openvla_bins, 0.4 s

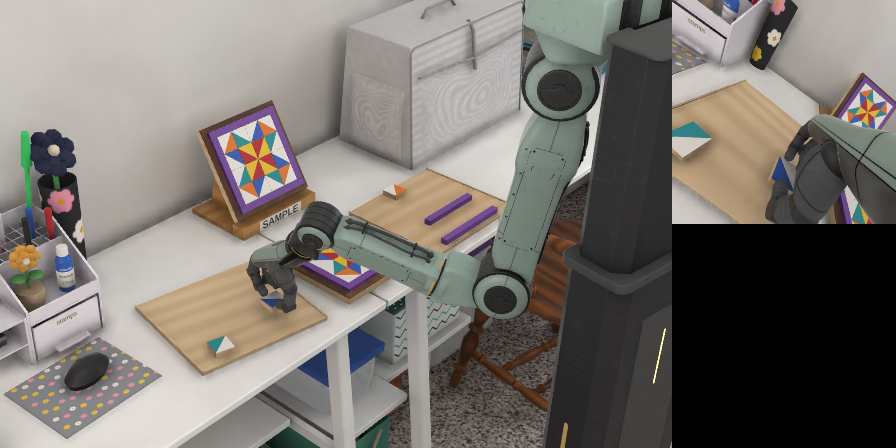R -124 153 2113, -1 85 53, -63 -41 66, 19, tips 23 29 129, 23 82 131, 8 52 83, -13 49 74. Base. Camera 1283, 1 -85 -53

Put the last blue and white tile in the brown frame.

159 93 149 128 123 126 10 128 128 128 128 128 128 128 128 125 128 129 125 128 128 128
